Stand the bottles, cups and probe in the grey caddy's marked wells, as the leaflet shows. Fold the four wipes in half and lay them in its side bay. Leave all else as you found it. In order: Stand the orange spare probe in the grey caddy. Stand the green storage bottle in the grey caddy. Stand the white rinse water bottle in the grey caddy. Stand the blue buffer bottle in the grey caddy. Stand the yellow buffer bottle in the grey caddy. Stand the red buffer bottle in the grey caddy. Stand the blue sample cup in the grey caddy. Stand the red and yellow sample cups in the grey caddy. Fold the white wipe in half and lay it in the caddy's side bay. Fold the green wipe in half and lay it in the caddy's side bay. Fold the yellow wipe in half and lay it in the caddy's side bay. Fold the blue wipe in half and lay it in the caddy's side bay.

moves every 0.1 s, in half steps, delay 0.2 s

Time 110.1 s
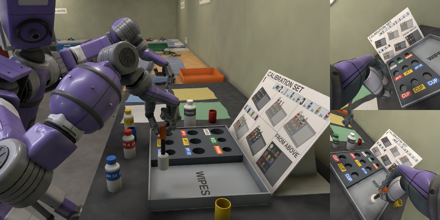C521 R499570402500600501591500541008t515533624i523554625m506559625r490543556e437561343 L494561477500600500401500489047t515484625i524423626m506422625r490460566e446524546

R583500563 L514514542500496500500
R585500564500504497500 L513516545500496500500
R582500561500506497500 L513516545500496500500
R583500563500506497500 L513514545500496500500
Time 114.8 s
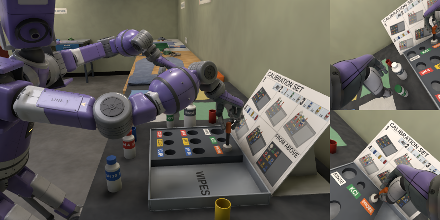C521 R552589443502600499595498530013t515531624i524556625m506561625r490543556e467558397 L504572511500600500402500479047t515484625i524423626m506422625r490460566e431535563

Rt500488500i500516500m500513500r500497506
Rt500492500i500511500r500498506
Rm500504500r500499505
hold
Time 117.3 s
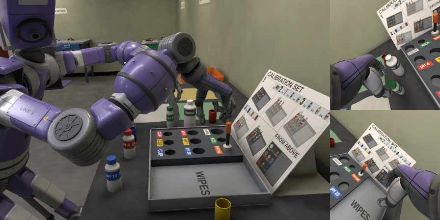C521 R532567408502600499597499525044t515517624i524576625m506576625r490540566e456556363 L504587511500600500402500478047t515484625i524423626m506422625r490460566e430541564

R447484405500504503500 L500520500
R453486416 L500520500e500502500
R460488432501502502500 L500522500e500500500
R467492445501502502500 L501520502
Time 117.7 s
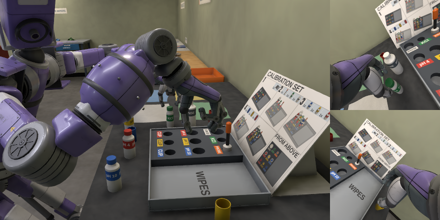C521 R519563386501600499597500522044t515517624i524576625m506576625r490540566e444556348 L504592511500600500402500478047t515484625i524423626m506422625r490460566e430543564

R478494464 L500516500
R488496477 L500512500
R494498489
hold
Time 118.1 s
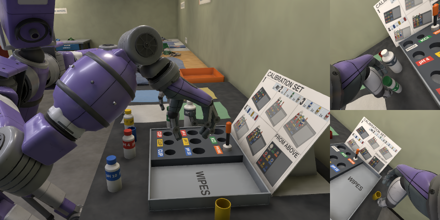C521 R513561376500600500598500522044t515517624i524576625m506576625r490540566e436555341 L504596511500600500402500478047t515484625i524423626m506422625r490460566e430543564

hold
R500500500500502500500
hold
hold
Lt500495500i500503500m500503500
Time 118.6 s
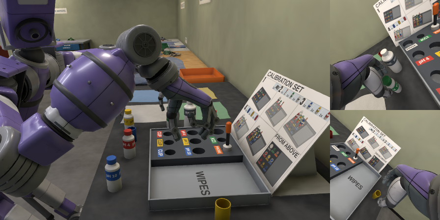C521 R513561375500600500598500521044t515517624i524576625m506576625r490540566e435555340 L504596511500600500402500478047t515484625i524423626m506422625r490460566e431543564

L499498498t500493500i500505500m500505500
Li500505500m500505500
L499496498t500495500i500506500m500505500
Lt500495500i500506500m500505500
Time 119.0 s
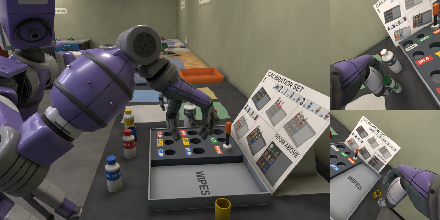C521 R513561375500600500598500521044t515517624i524576625m506576625r490540566e435555340 L504596511500600500402500478040t515480625i524425626m506425625r490460566e431543564

Lt500495500i500506500m500505500
Lt500495500i500506500m500505500
Lt500495500i500506500m500505500
Lt500499500i500501500m500505500
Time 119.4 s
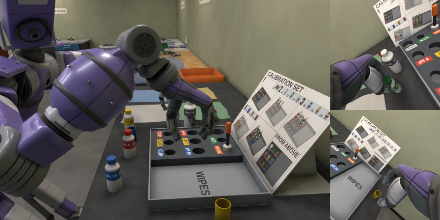C521 R513561375500600500598500521044t515517624i524576625m506576625r490540566e435555340 L503595511500600500402500478026t515474625i524433626m506432625r490460566e431543564

Lm500505500
Lt500497499i500503499m500501500
Lt501490498i499507499m500502499r500500499
Lt501484496i499508498m500504498r500500497
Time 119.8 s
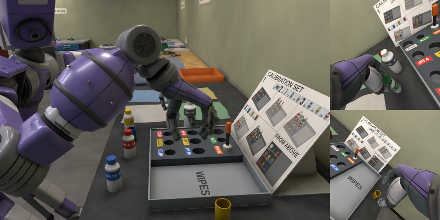C521 R513561375500600500598500521044t515517624i524576625m506576625r490540566e435555340 L503595511500600500402500478023t515474625i524435626m506437626r490460566e431543564

Li499508498m500505497
Lt501485496m500506498r500500497
Lt502485496i499509498m500506498r500500497
Lm500506498
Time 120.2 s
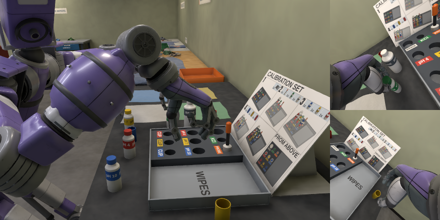C521 R513561375500600500598500521044t515517624i524576625m506576625r490540566e435555340 L503595511500600500402500478020t514471625i524436626m506436625r490460564e431543564

L500492500i498509497r500500497
L500482500t502484495r500499497
L500462500i498509497m500507497
L499448498t503483495r500499497
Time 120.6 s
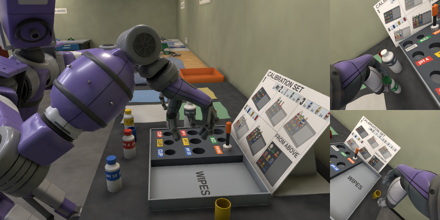C521 R513561375500600500598500521044t515517624i524576625m506576625r490540566e435555340 L503594511500600500402500478020t514472625i524436626m506437625r490460560e431543564

L500438497i498510497
L504440492t503482495r500499498
L511448477500504500500t502481495i498511497m499508497
Re500502500 L518460457500506500500r500498499e531476475
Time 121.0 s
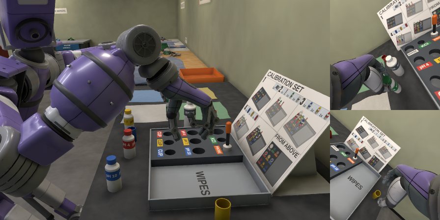C521 R513561375500600500598500521044t515517624i524576625m506576625r490540566e435555340 L503584510500600500402500478020t515471624i524436626m507437625r490459557e431540564

L527474433500510500500e546476461
L535488417500514500500t503481494
L541498408500516500500
L547500406500516500500
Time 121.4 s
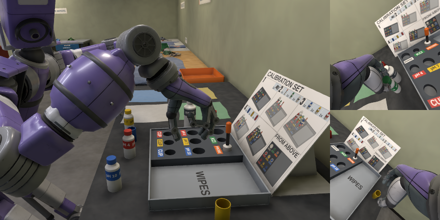C521 R513561375500600500598500521044t515517624i524576625m506576625r490540566e435555340 L508577500500600500401500484020t515471625i524436626m506437625r490457556e437535559

L555500412499516498500
L565500420499516498500
L578500427499516498500e547498423
L584500435499514498500e542494419
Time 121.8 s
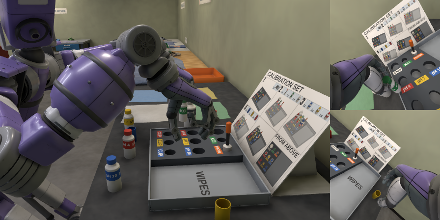C521 R513561375500600500598500521044t515517624i524576625m506576625r490540566e435555340 L518577482500600500400500495020t515471625i524436626m506437625r490457556e449535545

L590498444500514497500
L591496448500514497500
L584500455500512497500
L572502462500510497500
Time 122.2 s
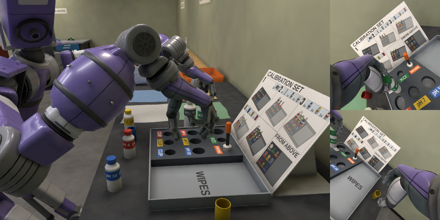C521 R513561375500600500598500521044t515517624i524576625m506576625r490540566e435555340 L536576469499600500400499506020t515471625i524436626m506437625r490457556e459534528

R500500500 L556508471500508497500
L539516482499506498500
L523526491
L512532496
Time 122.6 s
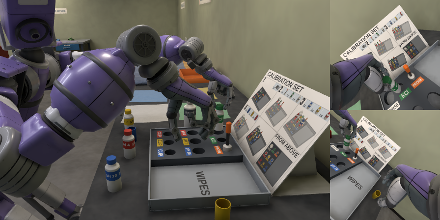C521 R513561375500600500598500521044t515517624i524576625m506576625r490540566e435555340 L548577462499600500401499512020t515471625i524436626m506437625r490457556e464536510

L504530499
L501524502
L501512502
Lt502482494i498512496
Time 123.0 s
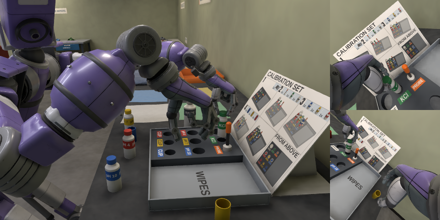C521 R513561375500600500598500521044t515517624i524576625m506576625r490540566e435555340 L551584460500600500401500513020t515471625i524436626m506437625r490457556e464540506

L500502500
hold
L500500500
hold
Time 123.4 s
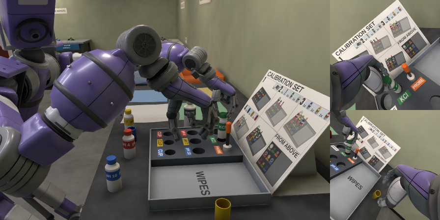C521 R513561375500600500598500521044t515517624i524576625m506576625r490540566e435555340 L551585461500600500401500513020t515471625i524436626m506437625r490457556e464541506

L500502500
L497506500499500498500
L497510500497500500500
L498510501497500500500
L500510500
L500510500
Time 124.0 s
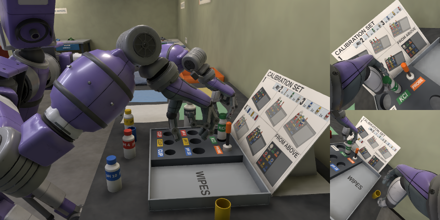C521 R513561375500600500598500521044t515517624i524576625m506576625r490540566e435555340 L551585461501600499401501513020t515471625i524436626m506437625r490457556e464542507

L500510500
L500512500
L500514500
L500518500
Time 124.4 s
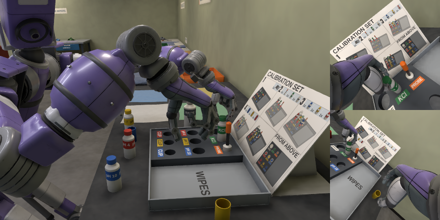C521 R513561375500600500598500521044t515517624i524576625m506576625r490540566e435555340 L551588461501600498401501513020t515471625i524436626m506437625r490457556e464543508

L500520500
L500520500
L500516500e502502499
L500512500e500498500
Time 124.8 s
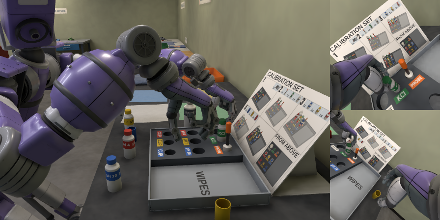C521 R513561375500600500598500521044t515517624i524576625m506576625r490540566e435555340 L551591461501600498401501513020t515471625i524436626m506437625r490457556e464545508

L500506500
hold
hold
Lt501486496i499509497m500505498
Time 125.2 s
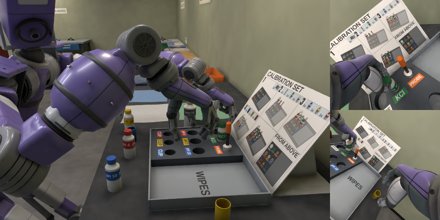C521 R513561375500600500598500521044t515517624i524576625m506576625r490540566e435555340 L551594461501600498401501513020t515471625i524436626m506437625r490457556e464545508

Lt500495499i500503499m500502499
Lt500501500i500499500m500499500
Lt500501500i499499500m500499500
Lt500502500i499498500m500498500
Lt500502500i500498500m500498500
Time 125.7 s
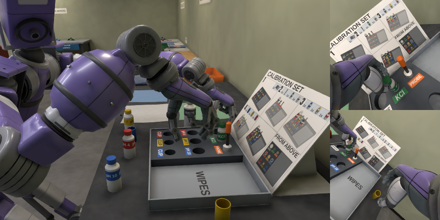C521 R513561375500600500598500521044t515517624i524576625m506576625r490540566e435555340 L551594461501600498401501513022t515473625i524435626m506436625r490457556e464545508

Lt500505500i500494500m500494500r500501502
Lt500509500i500490500m500489500r500501505
Lr500501505
Lr500501505
Lr500501505
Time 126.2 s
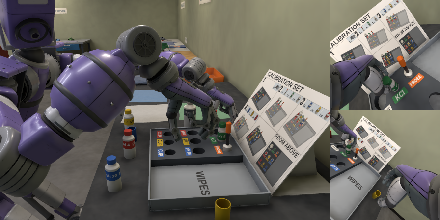C521 R513561375500600500598500521044t515517624i524576625m506576625r490540566e435555340 L551594461501600498401501513034t515478625i524429626m506429625r490457558e464545508

Lr500501504
Lr500501503
Lm501500500r500501502
hold
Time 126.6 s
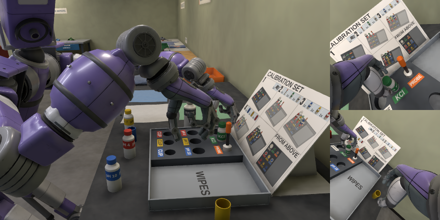C521 R513561375500600500598500521044t515517624i524576625m506576625r490540566e435555340 L551594461501600498401501513044t515483625i524424626m506424625r490459564e464545508

hold
L500492500
L500482500
L500464500
L500452500
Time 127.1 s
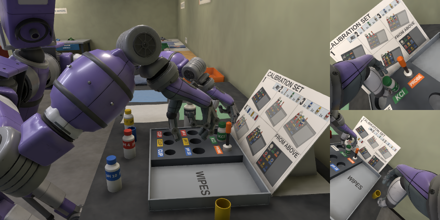C521 R513561375500600500598500521044t515517624i524576625m506576625r490540566e435555340 L551593461501600498401501513045t515483625i524424626m507424625r490460566e464545508

L500444500
L498442501
L493448510
L487456522
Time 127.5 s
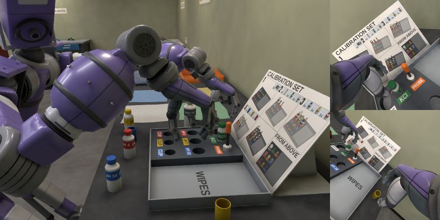C521 R513561375500600500598500521044t515517624i524576625m506576625r490540566e435555340 L551583461501600498401501513045t515483625i524424626m507424625r490460566e464541507

L474472546
L463486567e481488589
L451498588
L444500599501500502500
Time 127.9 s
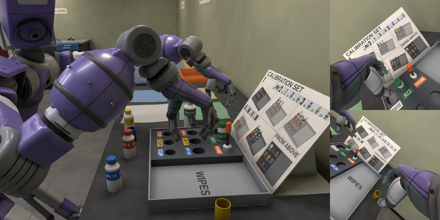C521 R513561375500600500598500521044t515517624i524576625m506576625r490540566e435555340 L547576467501600498401501513045t515483625i524424626m507424625r490460566e463537514

L440504607
L442502603
L447502594501500502500e446498585
L453502582
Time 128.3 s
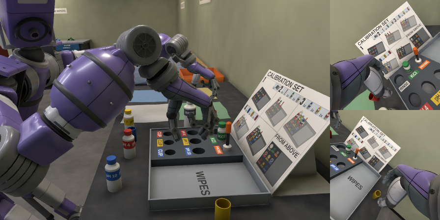C521 R513561375500600500598500521044t515517624i524576625m506576625r490540566e435554340 L536575487501600499401501513045t515483625i524424626m507424625r490460566e455537536

L465506563
L474516546
L484524529
L490532517
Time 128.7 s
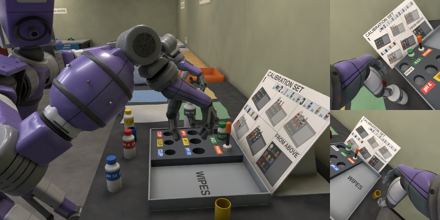C521 R513561375500600500598500521044t515517624i524576625m506576625r490540566e435554340 L527576502501600499401501513045t515483625i524424626m507424625r490460566e444537551

L496536505501500502500
L498538501
L500534500
L500524500
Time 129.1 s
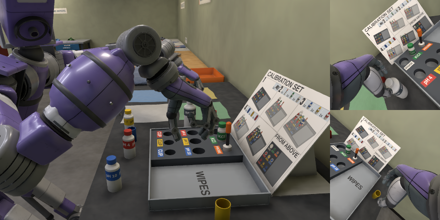C521 R513561375500600500598500521044t515517624i524576625m506576625r490540566e435554340 L525583505500600500401500513045t515483625i524424626m507424625r490460566e441540555

L500512500
hold
hold
Lt500496500i500504500m500503500
